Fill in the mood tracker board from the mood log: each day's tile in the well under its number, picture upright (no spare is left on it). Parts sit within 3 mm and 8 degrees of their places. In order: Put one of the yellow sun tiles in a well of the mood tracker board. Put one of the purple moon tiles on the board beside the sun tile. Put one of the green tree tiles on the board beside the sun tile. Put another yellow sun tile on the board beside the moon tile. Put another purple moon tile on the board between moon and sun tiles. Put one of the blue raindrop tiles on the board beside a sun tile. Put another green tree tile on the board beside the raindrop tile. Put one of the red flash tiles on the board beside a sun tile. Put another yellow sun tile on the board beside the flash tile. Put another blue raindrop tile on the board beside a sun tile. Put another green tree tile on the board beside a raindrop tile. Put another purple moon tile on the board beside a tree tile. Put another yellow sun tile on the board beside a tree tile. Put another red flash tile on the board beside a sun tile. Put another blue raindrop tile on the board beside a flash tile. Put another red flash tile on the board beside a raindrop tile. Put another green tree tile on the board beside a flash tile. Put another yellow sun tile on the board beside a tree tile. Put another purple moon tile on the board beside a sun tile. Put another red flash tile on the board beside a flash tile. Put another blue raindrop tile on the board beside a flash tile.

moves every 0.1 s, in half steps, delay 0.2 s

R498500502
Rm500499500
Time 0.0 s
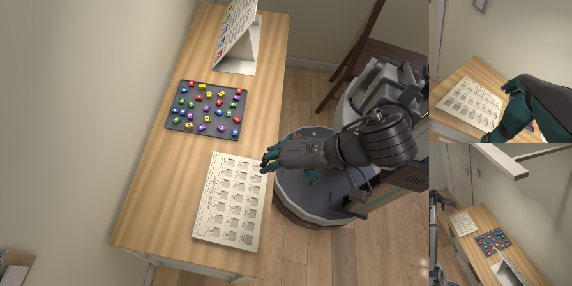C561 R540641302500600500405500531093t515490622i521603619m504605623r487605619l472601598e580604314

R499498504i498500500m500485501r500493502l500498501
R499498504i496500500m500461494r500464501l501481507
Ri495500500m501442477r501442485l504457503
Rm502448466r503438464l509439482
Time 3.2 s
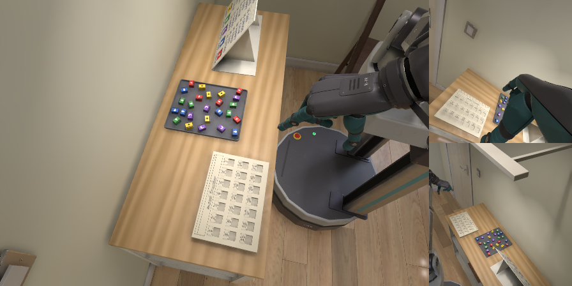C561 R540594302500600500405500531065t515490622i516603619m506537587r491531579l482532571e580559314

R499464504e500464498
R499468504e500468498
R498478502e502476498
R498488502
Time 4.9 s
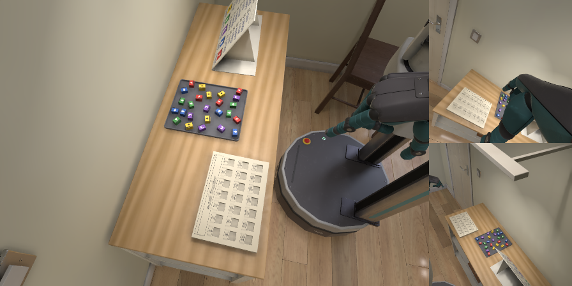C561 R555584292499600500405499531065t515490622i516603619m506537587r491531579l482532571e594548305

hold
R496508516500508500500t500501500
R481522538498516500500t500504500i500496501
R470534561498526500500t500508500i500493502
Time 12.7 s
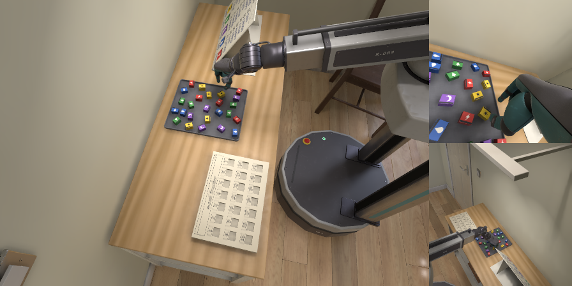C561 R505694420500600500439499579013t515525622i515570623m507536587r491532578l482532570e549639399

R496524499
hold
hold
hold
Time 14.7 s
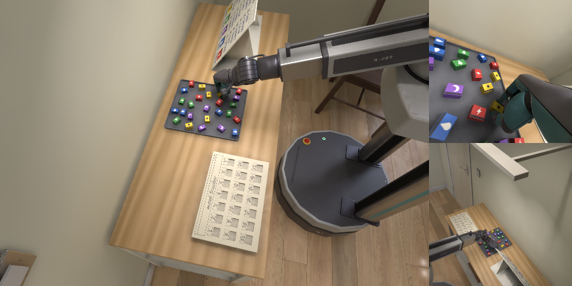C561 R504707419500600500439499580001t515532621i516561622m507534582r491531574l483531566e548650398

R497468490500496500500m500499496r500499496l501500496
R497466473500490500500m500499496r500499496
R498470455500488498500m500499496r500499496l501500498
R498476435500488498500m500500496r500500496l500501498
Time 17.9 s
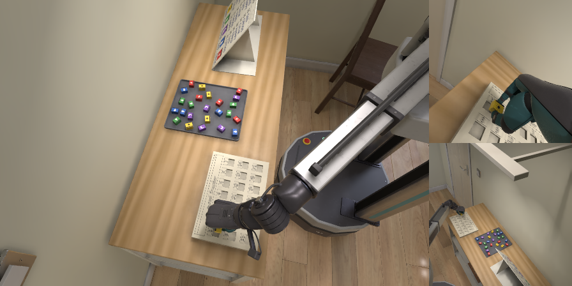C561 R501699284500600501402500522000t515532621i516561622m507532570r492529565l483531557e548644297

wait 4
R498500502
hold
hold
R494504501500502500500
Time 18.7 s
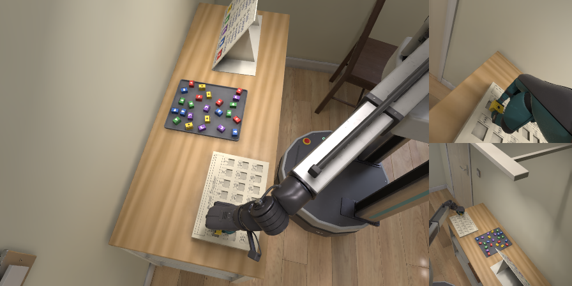C561 R501700283500600500402500521000t515532621i516561622m507532570r492529565l483531557e548645297

R488506498500504502500
R488506498
R494504499
hold
R498500502
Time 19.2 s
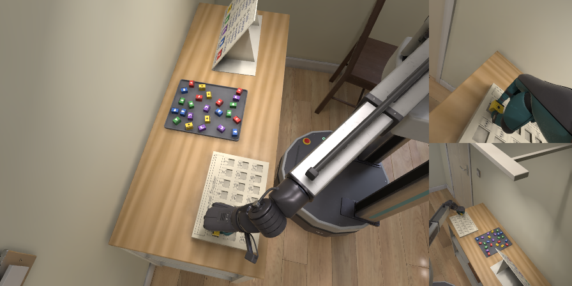C561 R499701282499600500403499523000t515532621i516561622m507532570r492529565l483531557e546647296

hold
hold
R500502502502502502500
R502504502
R502506502
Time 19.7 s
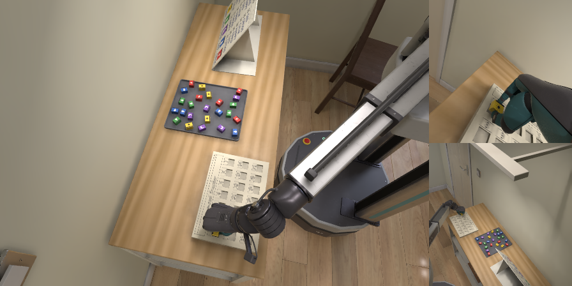C561 R499702282498600501403498524000t515532621i516561622m507532570r492529565l483531557e547647295

R500506502t501510497i501490497
R500506502t500503499i500497499r500500499
Rt500499500i500501500r500499500
Rr499500500
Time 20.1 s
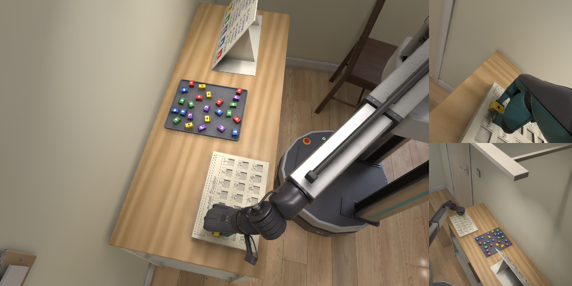C561 R499703282498600501403498524000t515532621i516562622m507532570r492529565l483531557e547648295

R498500502t500499500r500500499
Rt500499500i500501500r500501500
Rt500497500i500503500
Rt500491500i499508500m500500504r500500503l500500504
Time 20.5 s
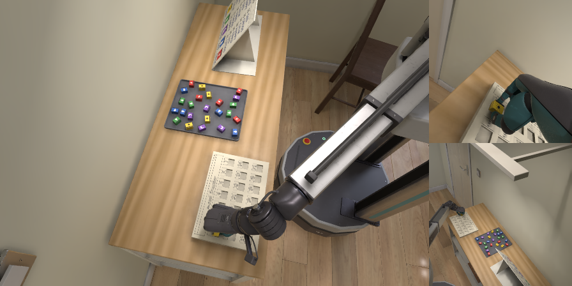C561 R499703282498600501403498524003t515530621i516563622m507532570r492528565l483531557e547649295

Rt500489501i499509501m500501506r499501507
Rt500490501m500503512l500500509
Rt500492501m500503508l500500505
Rm500501505r500501503l500500506
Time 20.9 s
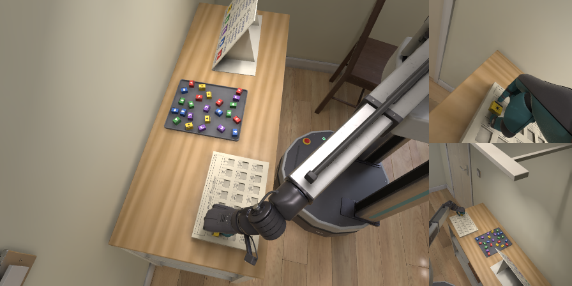C561 R499703282498600501403498524014t515523622i515572623m507532574r492529570l483531560e547649295

Rm500501503r500501503l500500505
Rt500497500m499501503r500501503
Rt500498500r500501503
Rm500501503l500501502
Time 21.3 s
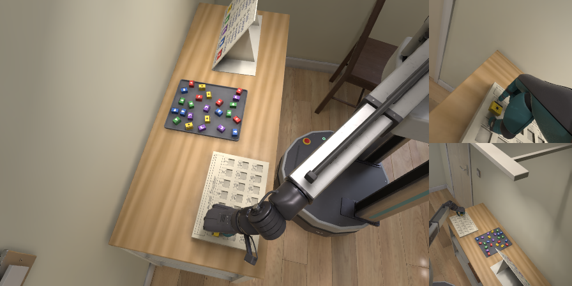C561 R499703282498600501403498524021t515519622i515573623m506535583r491531576l482531568e547649295

Rt500499501m500501503
Rt500500501
Rm500501502l500501502
R500496502t500501500
R500488502m500500501
R497480506500502500500t500502500
R497474510500506500500
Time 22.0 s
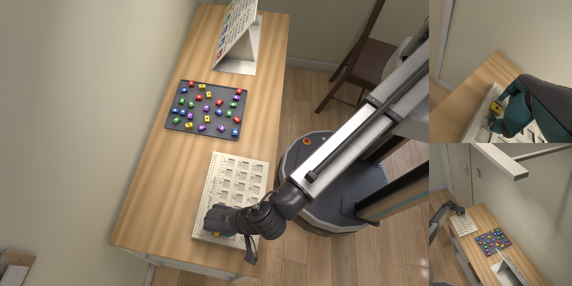C561 R499703282498600501403498524021t515519622i515573623m506537586r491532578l482532570e547648295

R495474522500514500500t500504500i500498500
R491478537500524500500t500505499i501493499m500500499l500501500
R485482556500530500500t500503500i500498500m499500500
R482486574500532500500m499500500
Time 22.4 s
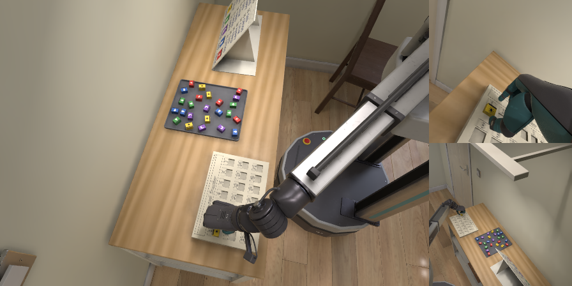C561 R499698284498600501404498529019t515521622i515573623m506536587r491532578l482532570e546644295

R481492588500532500500m500500501
R478498596500530498500
R477500600500530498500
R477500602500532500500
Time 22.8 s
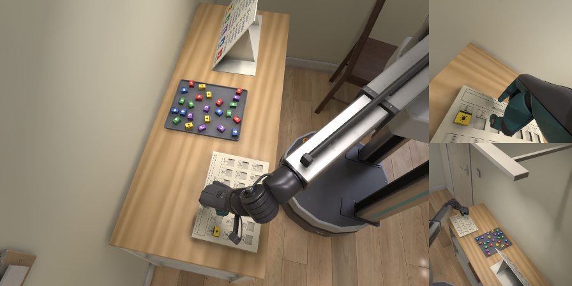C561 R495695302498600501415498553015t515524622i515571623m506536587r491532578l482533570e540641306

R477500602502532500500
R475500602502530500500
R477498602500530500500
R477498602500532498500
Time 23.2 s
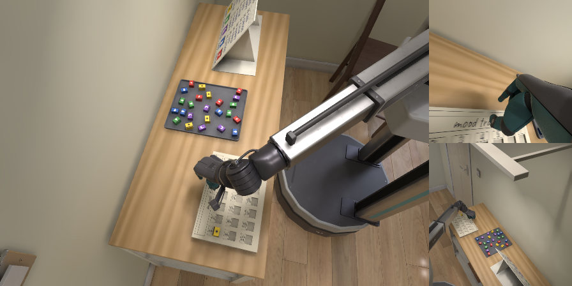C561 R490695321499600501428498569015t515524622i515571623m506536587r491532578l482533570e535641317

R477500600500532498500
R477500600500530500500
R477500602502530500500
R477500602502532500500
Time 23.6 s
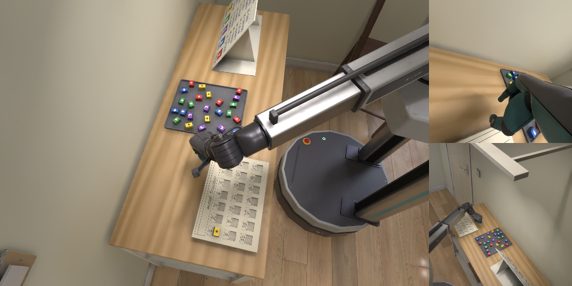C561 R485695343500600501446499584015t515524622i515571623m506536587r491532578l482533570e526641332

R477500600500532500500
R477500600500530500500
R478506596500530500500
R479518588500530500500
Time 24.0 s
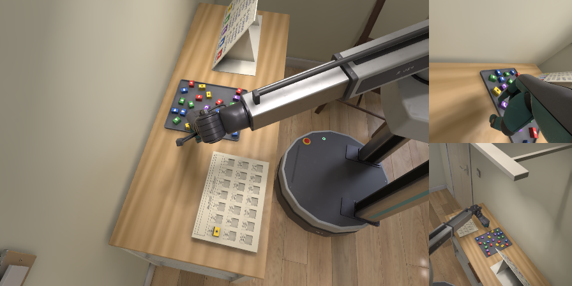C561 R480695364500600500467500594015t515524622i515571623m506536587r491532578l482533570e517641347

R482524576502530500500
R486522561502530500500
R490516545500526500500
R494514531500520500500
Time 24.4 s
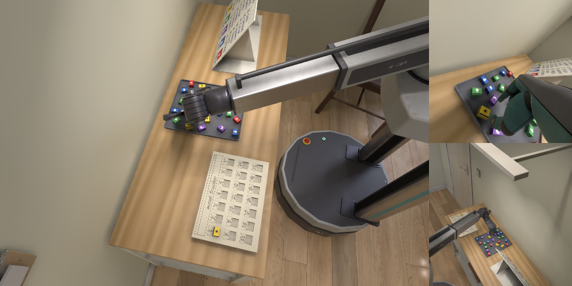C561 R476699385500600500492500600015t515524622i515571623m506536587r491532578l482533570e505645363

R498510518500512500500
R499506510500506500500
R499504504
hold
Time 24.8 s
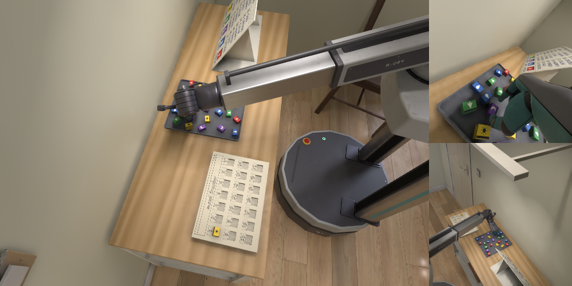C561 R474701390500600500505500600015t515524622i515571623m506536587r491532578l482533570e501647367

hold
hold
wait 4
R502506502500502500500
R502512502500504500500
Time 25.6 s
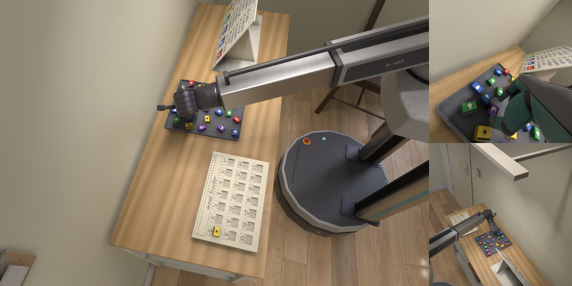C561 R474702391500600500506500600015t515524622i515571623m506536587r491532578l482533570e501648367

R502516502
R502516502t500503500i500495500
R500514502t500506500i501492499
R500510502i501492499
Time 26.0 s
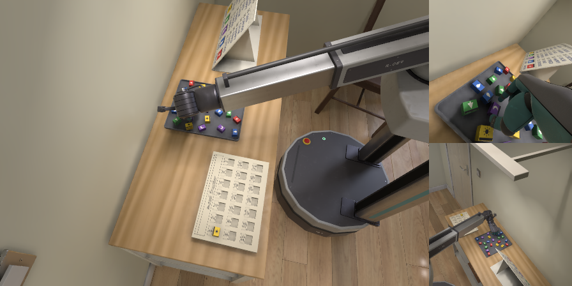C561 R475705391500600500507500600015t515524622i515571623m506536587r491532578l482533570e501650367

Rt500506500
Rt500504499i500498500m500500499l501500500
Rt501510496i501492498m500499496r500499496l501499498
Rt501515494i502486497m500498496l501499496
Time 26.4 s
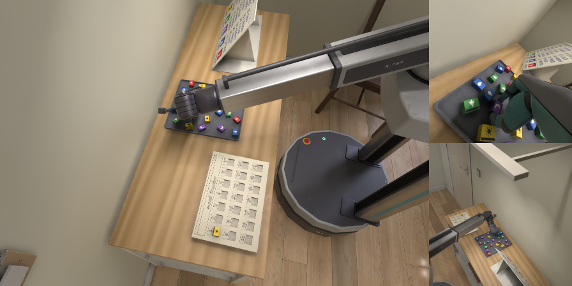C561 R475706391500600500507500600008t515528623i516565623m506536587r491532578l482533570e501652367

Ri502485497m500498496r500499496l502499496
Rm500498496r500499496l502499496
R500498502m500498496r500499496l502500496
R500492502m500499496r500499496l501499496
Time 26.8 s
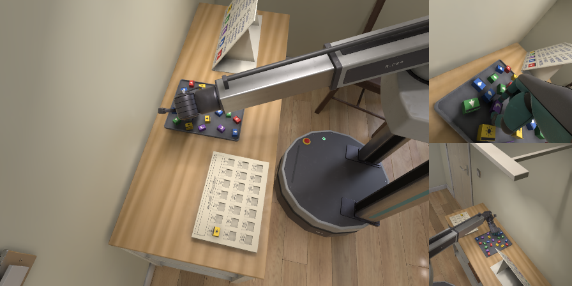C561 R475706391500600500507500600006t515529622i515565623m506534583r492531575l483532566e501652367

R500482502t502515495i502488497m501499496r500499496l501499496
R500472500500494500500m501499496r500499496l500499496
R501466496500486500500m500499496r500499496
R504466488500476500500i502487497m500499496r500499496
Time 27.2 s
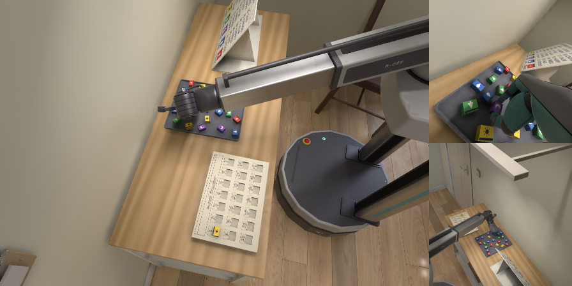C561 R475704391500600500507500600005t515529622i516564623m507533578r492529570l484530561e501650367

R506470483500468500500i502486497m500499496r500500496l500501498
R509476475500464500500
R510482467500462500500m500500497r500500497
R513486461500462500500r500500497
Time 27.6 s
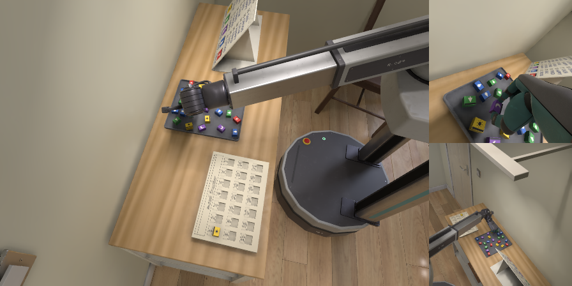C561 R476697388500600501487499599004t515529621i516565623m507532573r492529566l483531557e506644365

R513490461498462500500
R513494459498462500500
R514498457500462500500
R513500459500462500500
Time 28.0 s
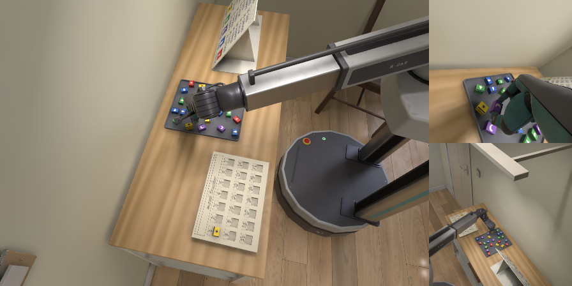C561 R478694379500600500459500591005t515529621i516565623m507532571r492529565l483531556e516641361

R513500459498462500500
R515500460498462500500
R515500460498462502500
R513500459498462502500
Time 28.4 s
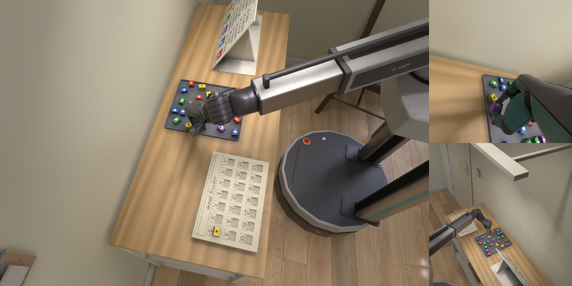C561 R482694368501600501432500573005t515529621i516565623m507532571r492529564l483531556e527640357

R511498459500462500500
R513498459500464500500
R513500459498464500500
R513500461498462500500
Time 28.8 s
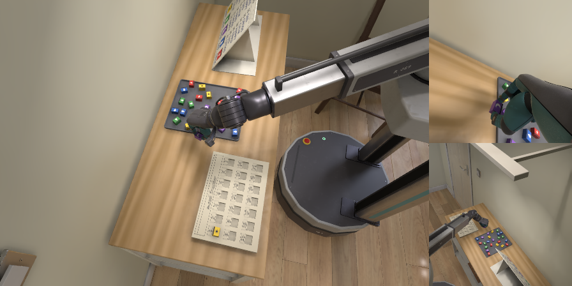C561 R485694359500600501414499551005t515529621i516565623m507532571r492529564l483531556e535640354

R513500459498462500500
R513498459498462500500
R513498459498462500500
R513500459498462500500
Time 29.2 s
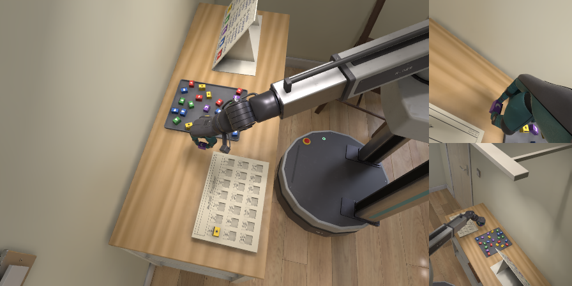C561 R488694350500600501404500528005t515529621i516565623m507532571r492529564l483531556e538640354

R511500459498462500500
R511500461498462500500t502513496m500501499
R513500461498462500500
R513500459498462500500
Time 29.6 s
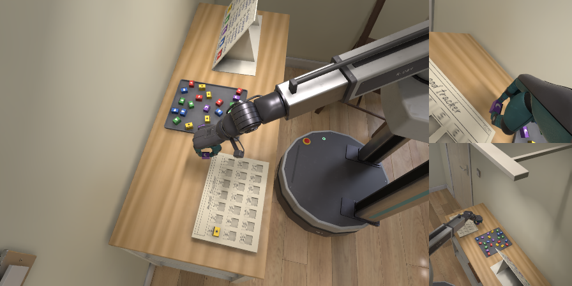C561 R491694341500600501400500500005t515529621i516565623m507532571r492529564l483531556e542640353

R513500459498464500500
R513500459498464500500
R513500459500462498500
R511500459500462498500
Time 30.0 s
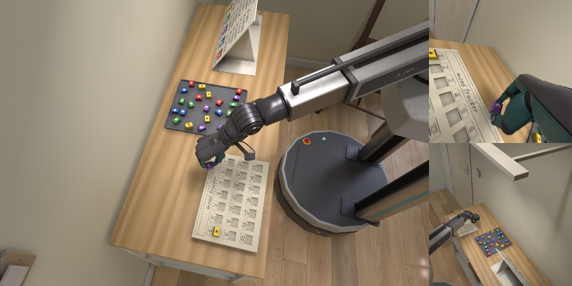C561 R494694332499600501404499472005t516529621i516565623m507533570r492529564l483531556e543640351

R511500459498462500500
R513500459498462500500
R513500459498462498500
R513500459498462498500
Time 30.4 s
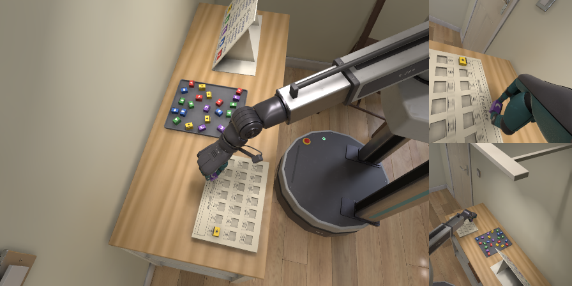C561 R497694322499600501416500446005t516529621i516565623m507533570r492529564l483531556e542640349

R511500459498462498500
R513498459498462498500
R513500459498462500500
R511504463498462500500
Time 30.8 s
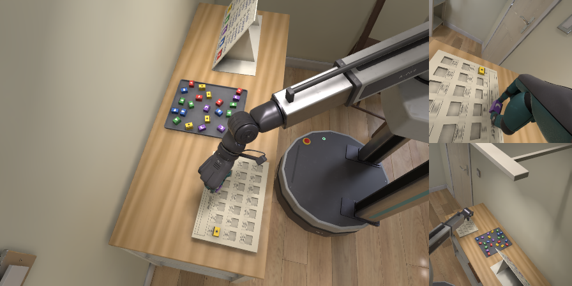C561 R500694312499600501438500422005t516529621i516565623m507533570r492529564l483531556e538640344

R510510467498462498500
R507514475498462498500
R505518480498464498500
R504518488500472500500
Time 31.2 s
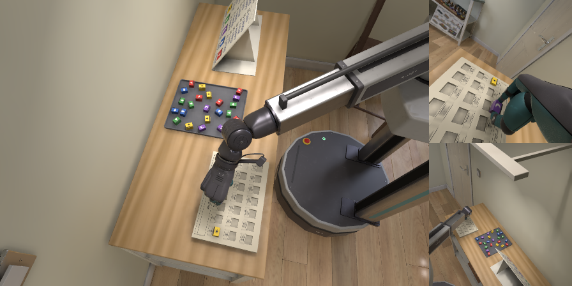C561 R503696304499600501463500407005t516529621i516565623m507533570r492529564l483531556e533642340

R503516494500482500500
R500510498498490498500
R500506500
hold
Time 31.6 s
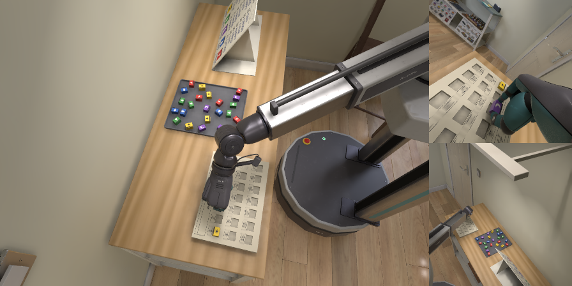C561 R503700302499600501477500403005t516529621i516565623m507533570r492529564l483531556e530644339

R500500502500500500500
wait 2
R500504502496500501500
R500508502491500505500
R499510504
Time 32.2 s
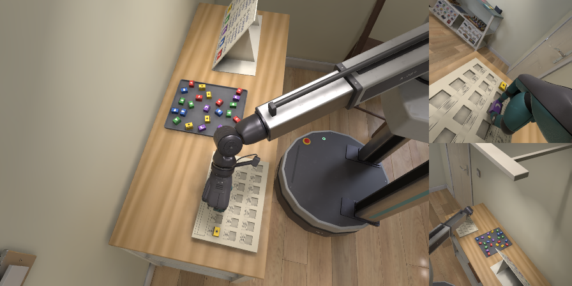C561 R503700301499600500478500402005t516529621i516565623m507533570r492529564l483531556e529645339

R500508502t501510498i501489498
R500506500t500503499i500496499r500500499
R500506502t500500499i500501500r500500499
Rt500500499r499500500
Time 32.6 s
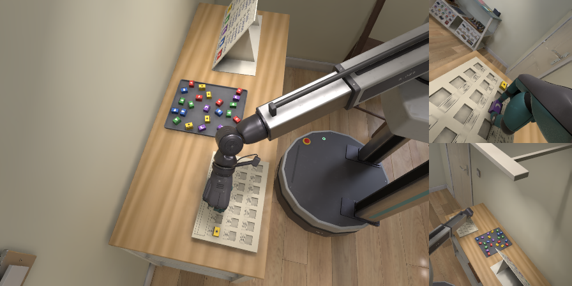C561 R503702301497600496478496402005t516529622i516565623m507533570r492529564l483531556e530648340

Ri500501500r499500500
Rt500499500i500501500r500500499
Rt500497500i500503500r500500499
Rt500492500i500508500m500500504r500500503l500499504
